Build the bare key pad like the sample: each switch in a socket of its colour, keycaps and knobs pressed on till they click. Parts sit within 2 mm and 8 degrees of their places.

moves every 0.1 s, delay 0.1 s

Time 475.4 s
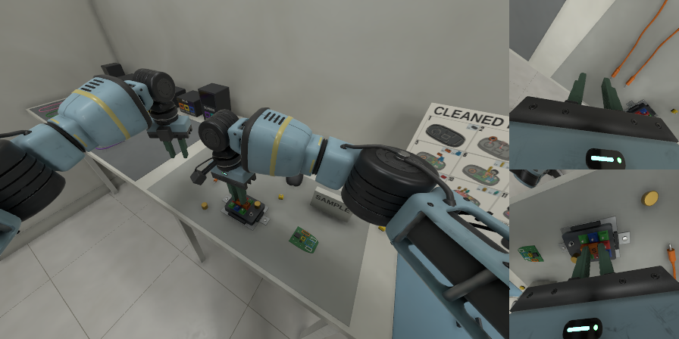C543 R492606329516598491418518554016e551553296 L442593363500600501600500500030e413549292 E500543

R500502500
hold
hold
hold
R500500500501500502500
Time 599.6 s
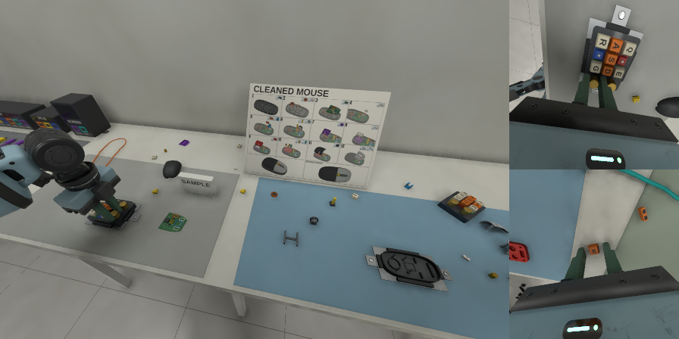C543 R697616266500600500595500533032e649543208 L407608318500600499517501599017e367557253 E500543

R500499500
R500494500
R500488500
R500484500
R500481500
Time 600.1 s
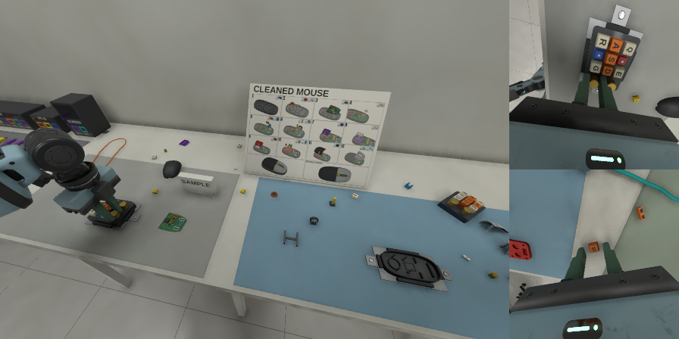C543 R696614266500600500595500532032e649542207 L407608318500600499517501599017e367557252 E500543

R500484501
R500486502
R500486503
R500484504500502500497
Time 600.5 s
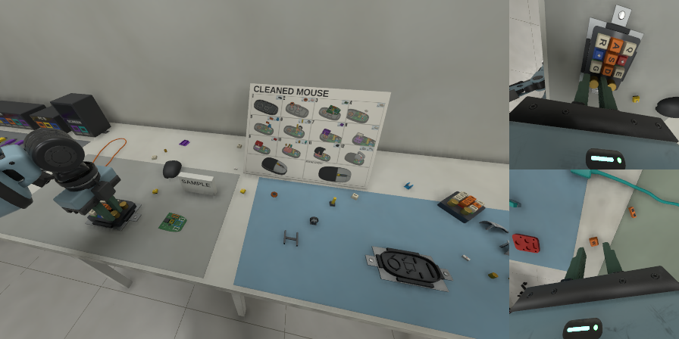C543 R697607267500600500595500532032e649541206 L407608318500600499517501599017e367557253 E500543

R500484506500511500497
R501486508500521500500
R500491509500522501500
R500495507500517501500
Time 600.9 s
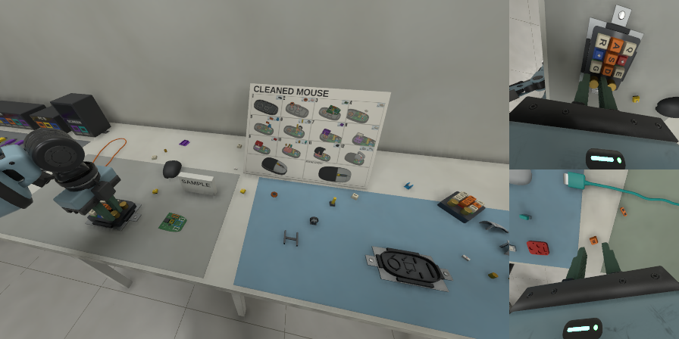C543 R697600269500600500599500516029e649541208 L407608318500600499517501599017e367557253 E500543

R500498504500509500500
hold
hold
hold
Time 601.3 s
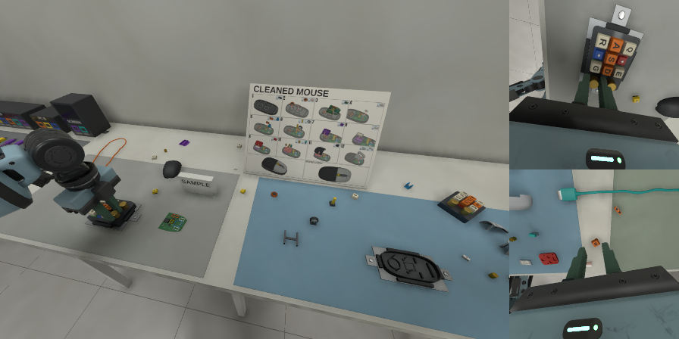C543 R697599271500600501600500500029e649542210 L407608318500600499517501599017e367557253 E500543

hold
R500515494500491500500 L500500500500500500510
R500530489500483500500 L500500500500500500506
R500536489500480500500
R499534492500481499500
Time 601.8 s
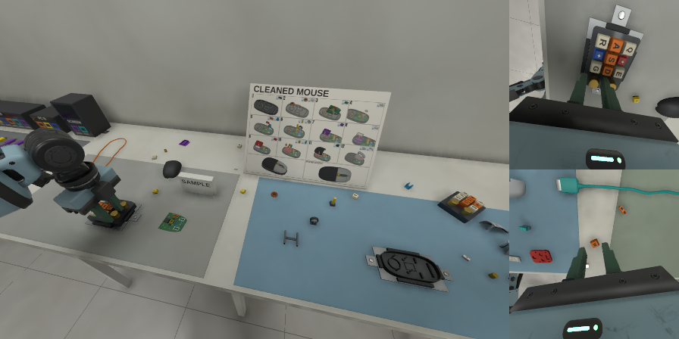C543 R697605269499600500599501513029e649541208 L407608318500600499517501599024e367557253 E500543

R499528496500488499500
R500520498500496500500 L500499500
R500511500 L501494500
L503489500
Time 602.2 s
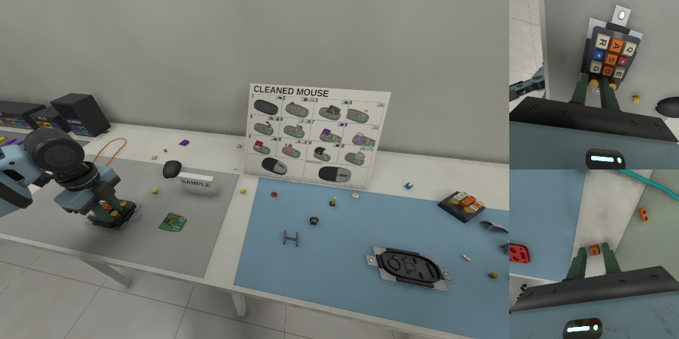C543 R696617267500600500595500532029e649542209 L407608318500600499517501599023e367557253 E500543

L503490500
L502495500501500500477
hold
hold
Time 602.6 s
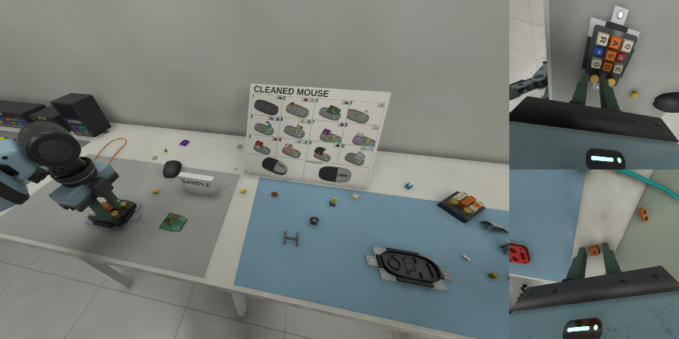C543 R697617267500600500595500532029e650542209 L408605318501600499517501599022e367556253 E500543

hold
L500501500
L500503500
L501506500
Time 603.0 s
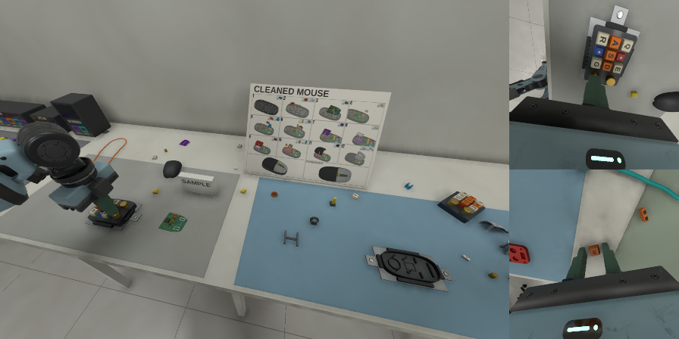C543 R697617267500600500595500531029e650542209 L408605318501600500517500599000e367556253 E500543

L501509500
L501511500
L501515500
L501517500
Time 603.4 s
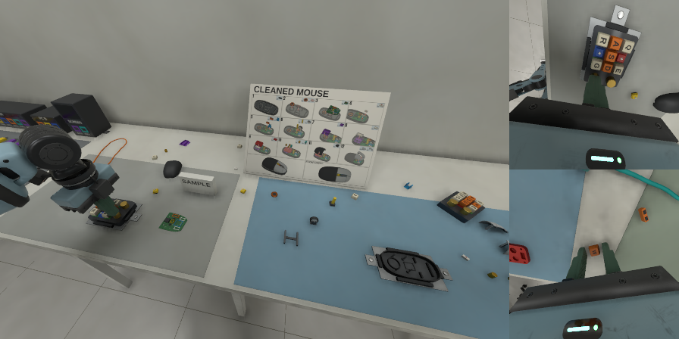C543 R696617267499600501595500531029e649542209 L407606318501600501517499599000e367556253 E500543

L501517500
hold
hold
R501500500499500500497
R501495500
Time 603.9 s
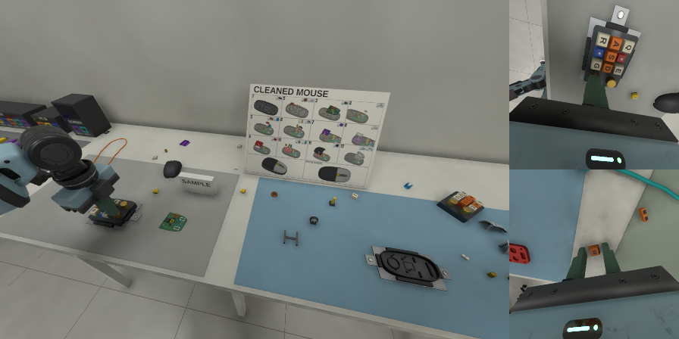C543 R696617267499600501595500531029e649542210 L407606319501600501517499599000e367557253 E500543

R500494501
R499496502500500499497
hold
R499499501500500500500
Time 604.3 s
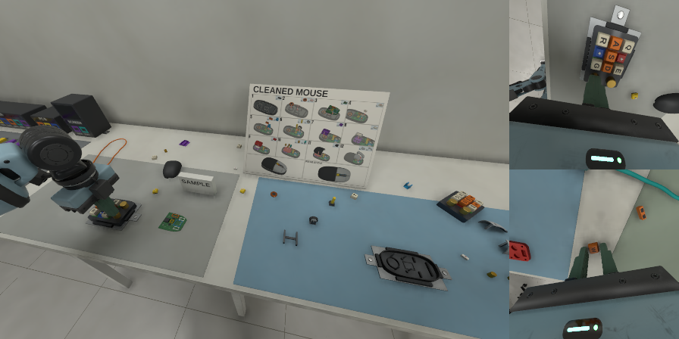C543 R696616267499600500595501532023e649542209 L407606318500600501517499599000e367556253 E500543

R499499501500500500497
hold
R499500502500500500497
hold
